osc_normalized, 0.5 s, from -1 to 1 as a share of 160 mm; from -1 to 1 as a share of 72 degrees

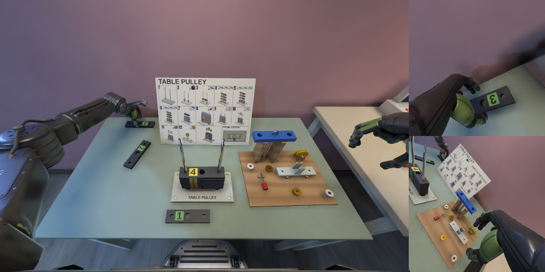R 311 -398 283, 0 1 -100, 91 41 1, 52, tips 15 13 124, 24 80 125, 7 81 125, -10 40 66, -21 39 60. L 691 350 33, 1 0 -100, -98 -19 -1, 54, tips 15 -12 124, 24 -81 125, 6 -82 125, -10 -40 66, -21 -39 59. Base. Head 0 49. Camera 100 -1 583, 66 0 -75, 0 -100 0

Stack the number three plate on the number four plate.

[0.000, 0.000, 0.000, 0.000, 0.000, 0.000, -0.09, 0.000, 0.000, 0.000, 0.000, 0.000, 0.000, 0.000, 0.000, 0.000, 0.000, 0.000, 0.000, 0.000, 0.000, 0.000, -0.006, 0.005, -0.118, 0.000, 0.000, 0.000, -0.13, 0.000, 0.000, 0.000, 0.000, 0.000, 0.000, 0.000, 0.000, 0.000, 0.000, 0.000, 0.000, 0.000, 0.000, 0.000, 0.000, 0.000, 0.000, 0.000, 0.000]
